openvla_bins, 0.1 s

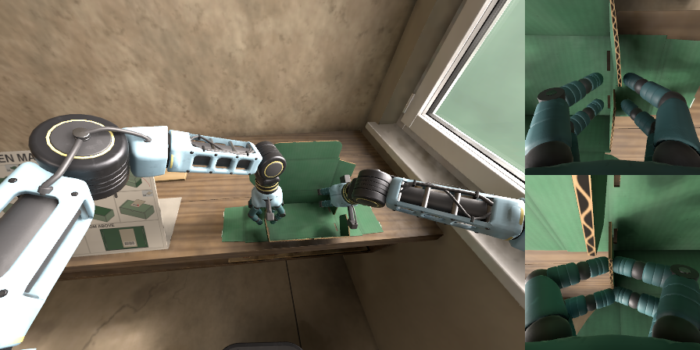R 230 78 640, -4 22 98, -100 5 -5, 0, tips 19 -8 108, 19 6 108, -19 6 107, -19 -5 103. L 11 125 594, 0 72 70, -100 5 -5, 21, tips 19 19 131, 19 -18 130, -19 -19 131, -19 19 131. Base. Head -1 45. Camera 551, 0 -71 -71

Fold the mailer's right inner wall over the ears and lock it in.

128 128 128 128 128 128 0 128 128 128 128 128 128 128 128 128 128 128 128 128 128 128 128 128 128 41 128 128 128 128 127 129 128 128 128 128 128 129 128 128 128 128 128
